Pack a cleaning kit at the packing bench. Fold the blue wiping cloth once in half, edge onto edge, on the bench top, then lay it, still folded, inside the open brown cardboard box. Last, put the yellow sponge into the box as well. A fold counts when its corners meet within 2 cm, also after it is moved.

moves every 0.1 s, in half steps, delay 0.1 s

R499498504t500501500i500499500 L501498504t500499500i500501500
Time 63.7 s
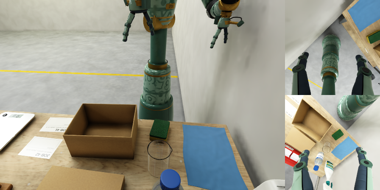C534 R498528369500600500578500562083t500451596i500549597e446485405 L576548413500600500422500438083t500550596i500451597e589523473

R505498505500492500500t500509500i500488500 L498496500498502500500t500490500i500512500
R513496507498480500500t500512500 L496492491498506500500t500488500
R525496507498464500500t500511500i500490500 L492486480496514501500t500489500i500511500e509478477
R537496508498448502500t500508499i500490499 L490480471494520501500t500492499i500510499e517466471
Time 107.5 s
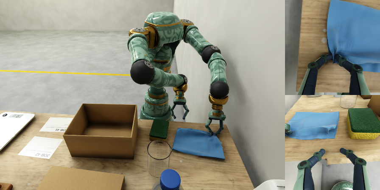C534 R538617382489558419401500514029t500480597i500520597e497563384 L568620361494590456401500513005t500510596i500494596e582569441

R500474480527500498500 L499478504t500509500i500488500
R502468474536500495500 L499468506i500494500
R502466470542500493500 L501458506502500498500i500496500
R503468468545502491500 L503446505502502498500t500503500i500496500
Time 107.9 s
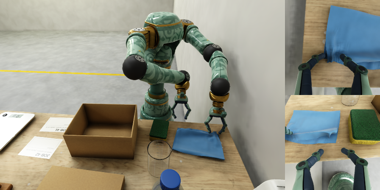C534 R538612378490574434401499514032t500478597i500521597e487556383 L568615361494590456401500514029t500520596i500480596e584566441

R501474467545502491500 L501436504504502499500
R500478469544502493500 L503428505506502499500t500502500i500498500
R500480471544502493500 L503424505506502499500
R500482471544502493500 L503424505506502499500
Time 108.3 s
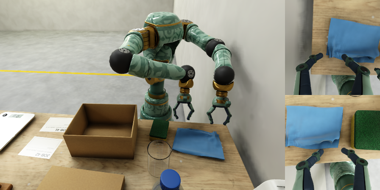C534 R538608371494592462401500515032t500478597i500521597e479552385 L568601360494591460401500515034t500523596i500477596e584558440

R500482471544502493500 L503426505506504499500
R500482473541502492500 L503432505506504499500
R500486480532502495500 L501446504
R499492487523500497500 L501462506502500500500
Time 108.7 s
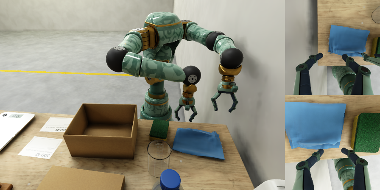C534 R538604365499600492401501517032t500478597i500521597e478551385 L569586360494593464401500517035t500523596i500477596e581550439

L501480506
R500498502
hold
hold
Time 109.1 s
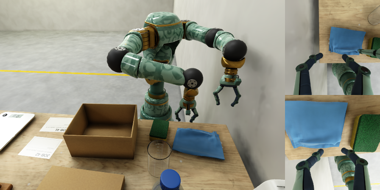C534 R538604363500600500401500517032t500478597i500521597e479551385 L569583360494593465401500517035t500523596i500477596e581549439

R502512502500504500500
R502528502500508500500
R499542504500510500500
R499550504500510500500
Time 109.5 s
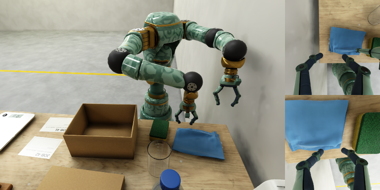C534 R538609363500600500402500521032t500478597i500521597e480554385 L569583360494593465401500517035t500523596i500477596e581549439

R500546498500508502500
R499538496
R497528493500502500500
R497522493
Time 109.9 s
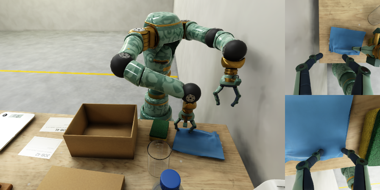C534 R538618362499600500403499525032t500478597i500521597e481557384 L569583360494593465401500517035t500523596i500477596e581549439

R498512498
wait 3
R499500504
R499502504
Ri500501500
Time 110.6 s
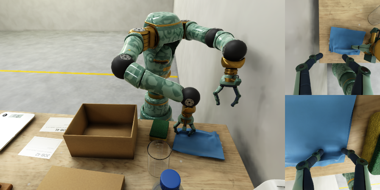C534 R538620361500600500403500525032t500478596i500521596e482558384 L569583360494593465401500517035t500523596i500477596e581549439

Rt500500499 L501498506
R500502502
hold
R499502504
Ri500502501
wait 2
Rt500504500i500496501
hold
R502504502t500504501
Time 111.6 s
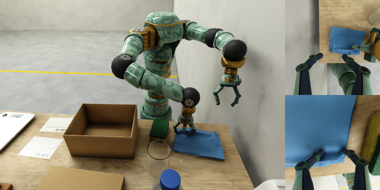C534 R538620361499600500403499525029t500480596i500520596e482558384 L569583361494593465401500517035t500523596i500477596e581549439

R502504502t500504500i500496500
Rt500504500i500496500
R499502504t500505500i500500501
R499502504t500505500i500501501
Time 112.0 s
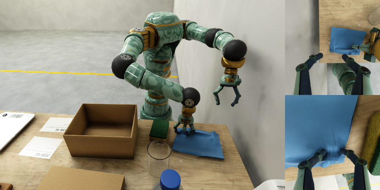C534 R538620361500600500403499525024t500484596i500519596e482558384 L569583360494593465401500517035t500523596i500477596e581549439

Rt500505500
Rt500505500
Rt500505500
Rt500505500
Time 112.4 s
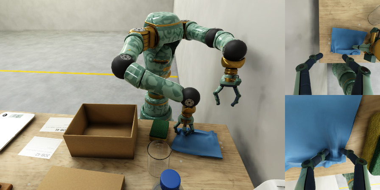C534 R538620361500600500403500525018t500490596i500519596e482558384 L569583360494593465401500517035t500523596i500477596e581549439

Rt500505500
Rt500505500
Rt500505500
R499504504t500505500
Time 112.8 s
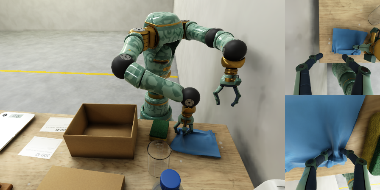C534 R538620361500600500403500525012t500496596i500519596e482558384 L569583360494593465401500517035t500523596i500477596e581549439

Rt500505500
Rt500504500
Rt500506497i500490498
R499502504t500519485i500468483
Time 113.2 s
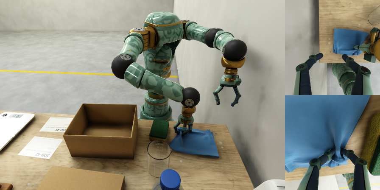C534 R538620361500600500403500525006t500501596i500518596e482558384 L569583361494593465401500517035t500523596i500477596e581549439

Rt500527471i500458463
Rt500527467i500459456
Rt500526468
Rt500526469i500459458
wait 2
R499484504
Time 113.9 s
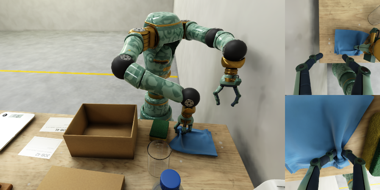C534 R538620361500600500403500525000t500504593i500515595e482558384 L569583360494593465401500517035t500523596i500477596e581549439

R501470504
R502458502
R502450502
R501452504498498498500
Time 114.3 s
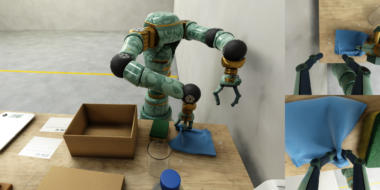C534 R538614361500600500403500525000t500504593i500515595e481555384 L569583360494593465401500517035t500523596i500477596e581549439

R501462504
R500476502500500500500
hold
hold
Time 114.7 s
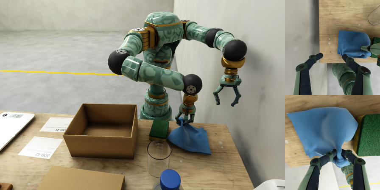C534 R538608361500600500403500525000t500504593i500515595e480554385 L569583360494593465401500517035t500523596i500477596e581549439

hold
hold
R499480506
R498458508498500502500
R496430511496500501500
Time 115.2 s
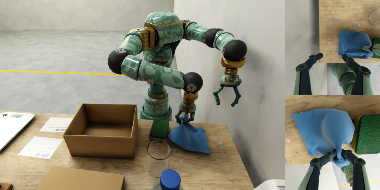C534 R538604362500600499403500525000t500504593i500515595e479552385 L569583360494593465401500517035t500523596i500477596e581549439

R495412513496500501500
R493400515496500501500
R491398514496500501500
R483400515496498501500
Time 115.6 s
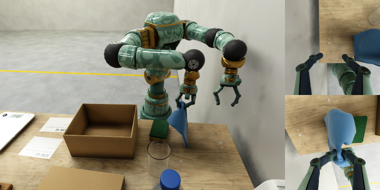C534 R536584364499600496403500525000t500504593i500515595e476546386 L569583360494593465401500517035t500523596i500477596e581549439

R469406512495496503500e486464509
R443426506496494501500
R420450499498492502500
R405478494500488500500
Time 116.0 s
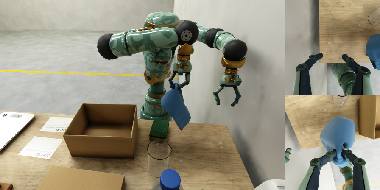C534 R525568365498600493402500521000t500504593i500515595e468541389 L569583360494593465401500517035t500523596i500477596e581549439

R402496491500488500500
R400502491500488500500
R399502493500488502500
R399506493498488502500
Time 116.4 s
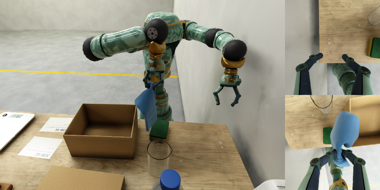C534 R503568362499600494401500512000t500504593i500515595e453546397 L569583360494593465401500517035t500523596i500477596e581549439

R404514491498490500500
R413528494500492500500
R425542496500494500500
R437554499
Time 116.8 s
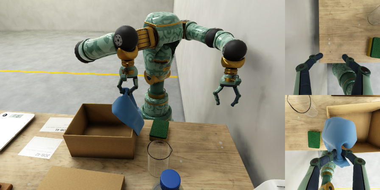C534 R485575360500600493400500506000t500504593i500515595e443552406 L569583360494593465401500517035t500523596i500477596e581549439

R447562499
R455564499
R460562497e487514522
R462558494e492516517
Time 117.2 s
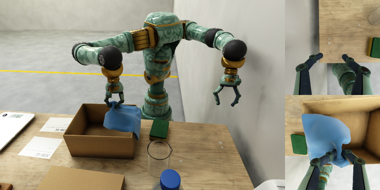C534 R474588359500600493400500505000t500504593i500515595e438555413 L569583360494593465401500517035t500523596i500477596e581549439

R463554492
R465552492
R465552492
R467550493
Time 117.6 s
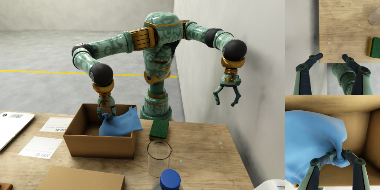C534 R467600357500600493400500505000t500504593i500515595e436557416 L569583360494593465401500517035t500523596i500477596e581549439

R466548495
R468544505
R470538518
R472532525
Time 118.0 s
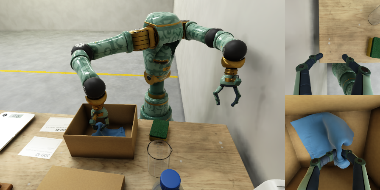C534 R460610357500600493400500505000t500504593i500515595e435557418 L569583360494593465401500517035t500523596i500477596e581549439

R474530525
R478528524
R482524525
R484522525e492506519
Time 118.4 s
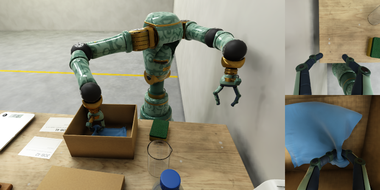C534 R455616362500600493400500505000t500504593i500515595e433558422 L569583360494593465401500517035t500523596i500477596e581549439

R487518524e495510513
R493510515
hold
hold
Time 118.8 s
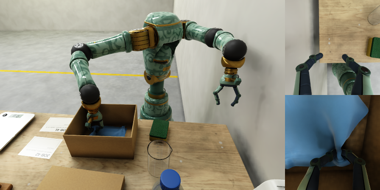C534 R453619365500600493400500505000t500504593i500515595e432559425 L569583361494593465401500517035t500523596i500477596e581549439

hold
Rt500525470i500459459
Rt500517483i500464473
Rt500498497i500484495
Rt500475503i500506502
Rt500473503i500511502
Rt500474502i500515502
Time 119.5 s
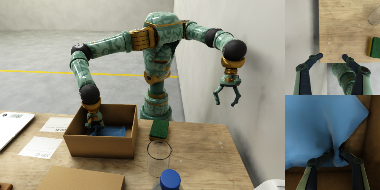C534 R453619364500600493400500505010t500491595i500512595e432559425 L569583361494593465401500517035t500523596i500477596e581549439

Rt500484500i500512502
Rt500490499i500509501
R499496504t500499500i500509501
R499484504t500503501i500509501
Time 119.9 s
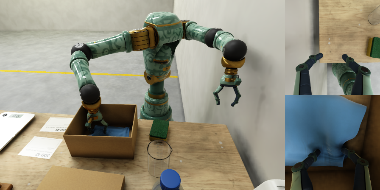C534 R453619364500600493400500505042t500470596i500523596e432559425 L569583361494593465401500517035t500523596i500477596e581549439

R502466502t500502501i500502500
R513444499i500498500
R525430497t500498500i500499500
R536420493t500497500i500502500
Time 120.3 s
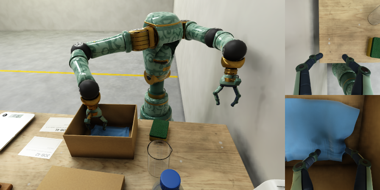C534 R455611364500600493400500505044t500472597i500527597e431558425 L569583361494593465401500517035t500523596i500477596e581549439

R541416490t500495500i500506500e512496472
R543414489e515498466
R541418490t500495500i500506500
R532436495
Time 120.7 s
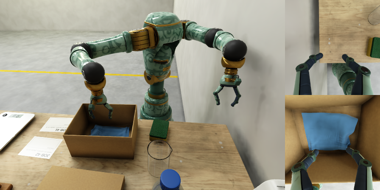C534 R463593361500600493400500505053t500467597i500532597e434556420 L569583360494593465401500517035t500523596i500477596e581549439

R523456497
R512474501
hold
hold
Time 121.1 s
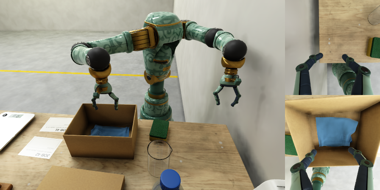C534 R467585360500600493400500505059t500465597i500535597e435555417 L569583360494593465401500517035t500523596i500477596e581549439

hold
R498502502502490502500t500513500i500489500
R493504503501478504500
R489506504503462507500i500489500
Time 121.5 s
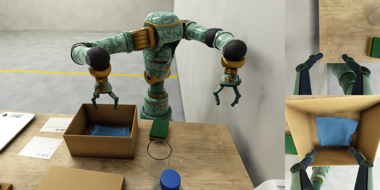C534 R467586360499600494400499500049t500471597i500530597e435555417 L569583360494593465401500517035t500523596i500477596e581549439

R487506505505450507500i500488499
R485508505507444508500t500502500i500488500
R485510505506442510500t500511500i500489500
R483510504509440508500t500513497i500485495e502502498
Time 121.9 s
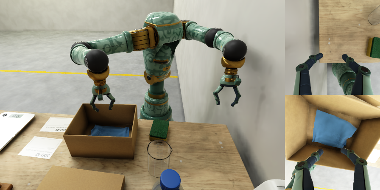C534 R464588361495600497407495465028t500478597i500517597e435555417 L569583360494593465401500517035t500523596i500477596e581549439

R482510506509440508500t500504500i500497500e503506497
R482510506509438508500t500509497i500487495
R482512506511438506500t500518491i500476485
R480518506513440507500t500505499i500494498
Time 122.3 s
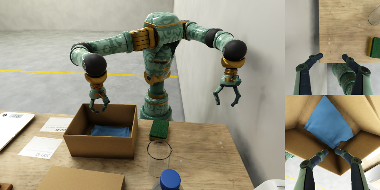C534 R460590361490600500432493427004t500490595i500505594e435555418 L569583360494593465401500517035t500523596i500477596e581549439

R478524508513440507500t500494503i500511504
R474532509512442509500
R472540508512446509500
R471550510512456509500
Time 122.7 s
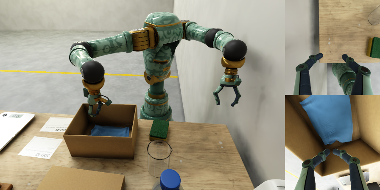C534 R454597362484599504469499405010t500489596i500509596e435554418 L569583360494593465401500517035t500523596i500477596e581549439

R471556512512466511500
R475550511510474510500e503506497 Le494500501
R482538508507482508500
R490520506
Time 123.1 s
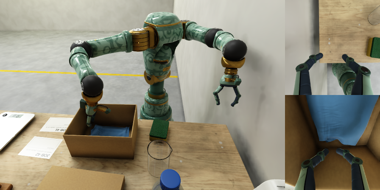C534 R449608364476597508492506401013t500488596i500512596e435555418 L569583360494593465401500517035t500523596i500477596e581549439

hold
R500498502500500500500
hold
hold
